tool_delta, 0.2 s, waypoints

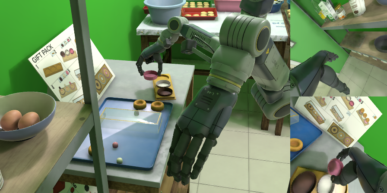R -2 653 1335, 0 100 0, -98 0 22, 56, tips 15 11 124, 24 82 126, 6 82 125, -10 41 57, -22 42 51. L 75 424 508, 0 100 0, 70 0 71, 96, tips 15 12 123, 21 -106 124, 4 -106 125, -13 -107 122, -28 -104 102. Base. Camera 726, -2 50 87, 100 4 0

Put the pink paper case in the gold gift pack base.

R455479502500500500485t500512499i499495500m500493499r500502499l501499501 L500500500 B500500500
